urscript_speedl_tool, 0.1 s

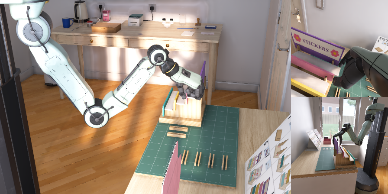R 188 634 1376, 11 94 31, 97 -3 -25, 27, tips 19 24 148, 19 88 150, 8 52 89, -13 48 79. Base. Camera 793, -1 42 91, 100 2 0

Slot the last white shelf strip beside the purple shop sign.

speedl(in_tool([-0.044, 0.040, 0.000, 0.07, 0.19, 0.06]), a=5)
rq_move(197)
set_thumb([0.000, 0.000, 0.000])
set_index([0.000, 0.000, 0.000])
set_middle([0.000, 0.000, 0.000])
set_ring([0.000, 0.000, 0.000])
set_base([0.000, 0.000, 0.00])
